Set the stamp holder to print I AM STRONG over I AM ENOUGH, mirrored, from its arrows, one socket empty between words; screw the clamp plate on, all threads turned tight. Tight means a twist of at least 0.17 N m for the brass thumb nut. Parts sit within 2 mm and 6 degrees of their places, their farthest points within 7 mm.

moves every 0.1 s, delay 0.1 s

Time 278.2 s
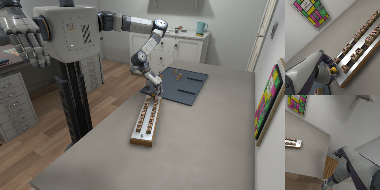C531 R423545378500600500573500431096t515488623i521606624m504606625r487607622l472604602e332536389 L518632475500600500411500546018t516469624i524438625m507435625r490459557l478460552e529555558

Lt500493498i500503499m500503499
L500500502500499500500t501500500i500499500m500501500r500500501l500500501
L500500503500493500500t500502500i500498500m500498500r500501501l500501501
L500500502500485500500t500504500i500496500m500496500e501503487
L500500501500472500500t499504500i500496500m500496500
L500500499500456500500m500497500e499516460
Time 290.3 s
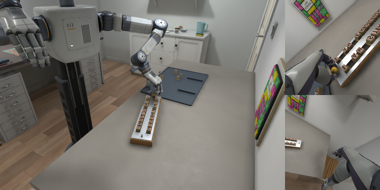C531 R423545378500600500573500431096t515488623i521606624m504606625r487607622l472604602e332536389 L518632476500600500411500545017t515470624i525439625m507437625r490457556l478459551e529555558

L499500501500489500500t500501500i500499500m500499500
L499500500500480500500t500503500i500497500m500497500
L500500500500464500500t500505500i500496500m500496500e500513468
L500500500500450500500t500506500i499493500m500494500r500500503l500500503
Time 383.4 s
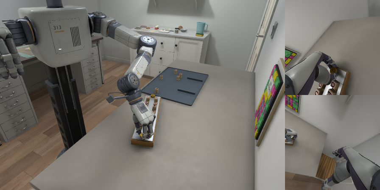C531 R414545362500600500573500431096t515488623i521606624m504606625r487607622l472604602e323536372 L501632392500600500441500580016t515467624i524438625m506434624r490457556l478458551e508566491

Lt502477491i498510497m500509497
L500499499t502479492i498510497
Lt502481493i498509497m500507497
Lt501485495i499507498m500506498
L502500499500499500500t500495498i500502499m500502499
L503500499500497500500t500501500i500499500m500499500
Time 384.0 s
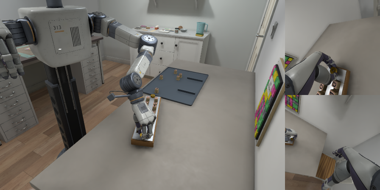C531 R414545362500600500573500431096t515488623i521606624m504606625r487607622l472604602e323536372 L501632392500600500443500582017t515468624i524437625m506433624r490457556l478458551e508566491

L502500499500490500500t500502500i500497500m500497500
L501500500500480500500t500503500i500495500m500495500
L500501500500464500500m500497500e484506478
L500501499500449500500t500502500m500501500
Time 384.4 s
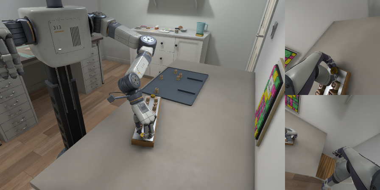C531 R414545362500600500573500431096t515488623i521606624m504606625r487607622l472604602e323536372 L502632392500600500427500568025t515471624i524433625m506429624r490457556l478458551e504568487

L499500498500442500500t500501500m500503500
L498500499501446500500t501501501i499504501m500503501r500503511l501503509e461506459
L498500500501465500500m500503501
Lt500501500i500505500m500504500r500502508
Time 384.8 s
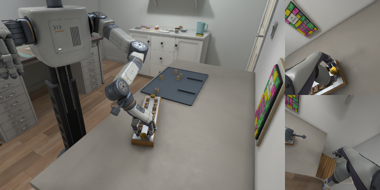C531 R413545362500600500573500431096t515488623i521606624m504606625r487607622l472604602e323537372 L501632391499600500400499498026t515473624i524434626m506431625r490459562l479460556e491570472

L500501502t500497499i500502499m500502499
Lt501487497i499506498m500505498r500500498l500500499
Lt502477493i498510496m500509496r500500497l500500497
Lt503472489i498515495m500512495r500500497l501500497
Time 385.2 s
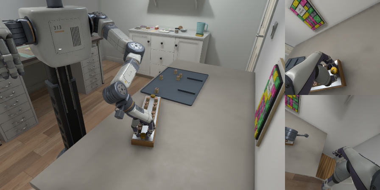C531 R414545362500600500573500431096t515488623i521606624m504606625r487607622l472604602e323536372 L502632392499600500400499493020t515469624i524436625m506434625r490460565l479461559e490571471

Lt502477492i498513496m500510496r500500497l501499497
Lt502483495i498511497m500509497r500500497
Lr500500497l500500498
Lt502483494r500500497l500500498
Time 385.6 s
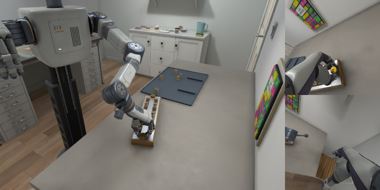C531 R414545362500600500573500431096t515488623i521606624m504606625r487607622l472604602e323536372 L502632392499600500400499493018t515468624i524437625m506435624r490460561l479460555e490571471

Ll500500498
Lr500499497l500499498
L500500500500501500500
L500500500500508500500
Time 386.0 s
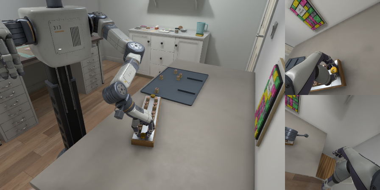C531 R414545362500600500573500431096t515488623i521606624m504606625r487607622l472604602e323536372 L502632392499600500400499494018t515468624i524437625m506435624r490459557l479460552e490571471

L500500500500516500500r499499499l500499499
L500500500500519500500
L500500500500519500500
L500500500500520500500r500498499e515495514
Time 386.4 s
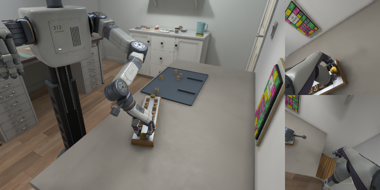C531 R414545362500600500573500431096t515488623i521606624m504606625r487607622l472604602e323537372 L502632392500600500402500519018t516469624i524437625m506435624r490458557l478459551e496570477

L500500500500520500500
L500500500500520500500
L500500500500520500500
L500500500499520500500
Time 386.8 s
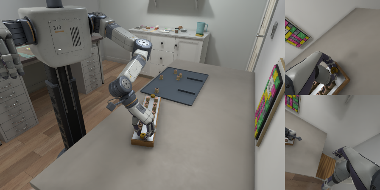C531 R414545362500600500573500431096t515488623i521606624m504606625r487607622l472604602e323537372 L502632392500600500412500547018t516469624i524437625m506435624r490457556l478459551e502569483

L500500500499520500500
L500500500500520500500
L500500499500520500500e509493511
L500500499500520500500
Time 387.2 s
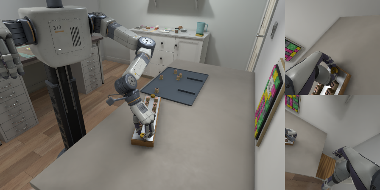C531 R414545362500600500573500431096t515488623i521606624m504606625r487607622l472604602e323536372 L502632392500600500430500571018t515469624i524437625m506435624r490457556l478459551e506567489

L500500500500518501500
L500500500500511501500
L500500499500504500500
hold
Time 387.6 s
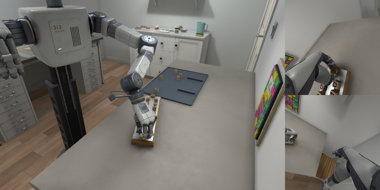C531 R414545362500600500573500431096t515488623i521606624m504606625r487607622l472604602e323536372 L502632392500600500443500582018t516469624i524437625m506435624r490457556l478459551e508566491

hold
L500500499500499500500t500490498i499505499m500504499
L500500499500497500500t500499500i500500501m500501500
L500500499500490500500t500502500i500498500m500498500
L500501500500480500500t500503500i500496500m500496500
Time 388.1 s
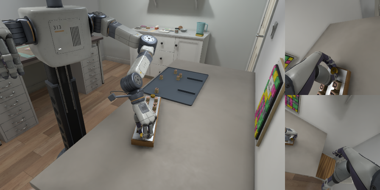C531 R414545362500600500573500431096t515488623i521606624m504606625r487607622l472604602e323536372 L502632392500600500440500580020t515471624i524437626m506435625r490457556l478459551e507567490

L500501500500464500500t501503499i500496499m500496499e484506477
L500501499500449500500m500498500
L499500498500443500500m500501500
L499500499501446499500t500497501i500504500m500503501r500503510l501502508e461504459
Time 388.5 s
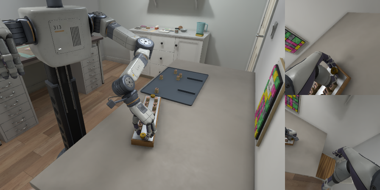C531 R414545362500600500573500431096t515488623i521606624m504606625r487607622l472604602e323536372 L502632391499600499406499534027t516474623i524433625m506431624r490457556l478459551e497570478

L499500501501465499500t499498501m500503501
Lt499497501m500504501
Lt500496500i499499500m500500499
L500500501t500495500i499499500m500499499
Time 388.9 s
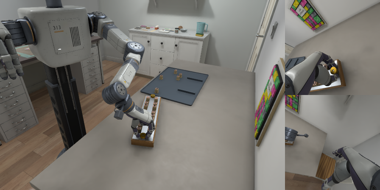C531 R414545362500600500573500431096t515488623i521606624m504606625r487607622l472604602e323536372 L502632391500600500400500493022t515472625i524435625m506434626r490460566l479461559e490570471

Lt500495499i499503500m500504499
Lt501484495i499510497m500510497r500500498l500500498
Lt502474490i498516495m499515495r500500497
Lt502479492i498513496m499511496r500500497l501500497
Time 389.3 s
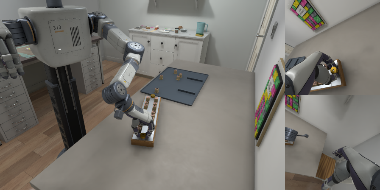C531 R414545362500600500573500431096t515488623i521606624m504606625r487607622l472604602e323536372 L502632391500600500400500493019t515469624i524436625m506435625r490460565l479461558e490570471

Lt502481493i498511497r500500497
Lr500500497l501499498
Lr500500497l500500498
hold
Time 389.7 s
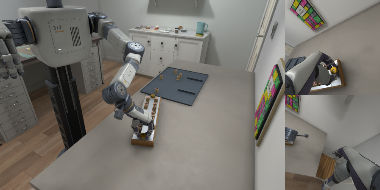C531 R414545362500600500573500431096t515488623i521606624m504606625r487607622l472604602e323536372 L502632391500600500400500494018t515469624i524436625m506436625r490460561l479460555e490570471

L500500500500501500500r500499497l500500498
L500500500500508500500
L500500500500515500500r500499498l500499498
L500500500500519500500
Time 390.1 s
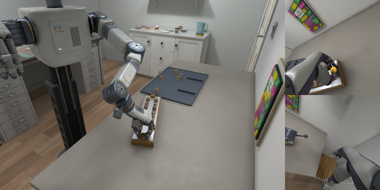C531 R414545362500600500573500431096t515488623i521606624m504606625r487607622l472604602e323536372 L502632391500600500400500505018t515469624i523436625m505436625r490459558l479460553e493570474

L500500500500520501500t501481493r500499498l500499498
L500500500500520501500
L500500500500520500500
L500500500500520500500m500508497r499498499l500499500
